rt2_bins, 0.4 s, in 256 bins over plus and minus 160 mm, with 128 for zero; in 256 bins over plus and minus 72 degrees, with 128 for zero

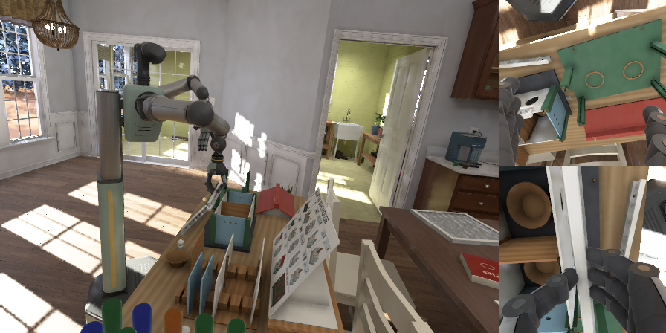R 367 -330 215, 0 0 -100, -87 49 0, 8, tips 0 -13 145, 23 11 147, 0 12 146, -23 13 146. L 424 19 360, 11 -13 -99, 75 66 -1, 126, tips 0 76 145, 23 -74 147, 0 -74 147, -23 -74 147. Base. Camera -32 -1571 709, 41 87 -27, 91 -40 9

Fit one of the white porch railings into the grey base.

0 110 143 57 128 128 128 255 128 128 128 128 128 128 128 128 128 128 128 128 128 128 128 128 128 128 0 128 128 128 128 128 128 128 128 128 128 128 128 128 128 128
